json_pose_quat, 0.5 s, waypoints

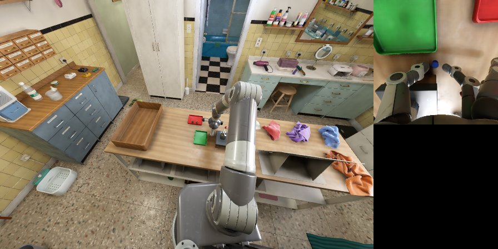R 650 -112 33, 0 0 -100, 95 -32 0, 31, tips 0 -28 176, 30 125 157, 0 26 178, -30 125 157. Base. Camera 17 152 924, 63 -4 -77, -7 -100 0
{"arm": {"position": [0.650, -0.112, 0.033], "rotation": [0.001, 0.814, 0.581, 0.001], "gripper": 0.031, "thumb": [0.000, -0.028, 0.176], "index": [0.030, 0.125, 0.157], "middle": [0.000, 0.026, 0.178], "ring": [-0.030, 0.125, 0.157]}, "base": [0.000, 0.000, 0.000]}

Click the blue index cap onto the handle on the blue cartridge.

{"arm": {"position": [0.650, -0.111, 0.023], "gripper": 0.032, "thumb": [0.000, -0.029, 0.176], "index": [0.030, 0.124, 0.157], "middle": [0.000, 0.025, 0.178], "ring": [-0.030, 0.125, 0.156]}}
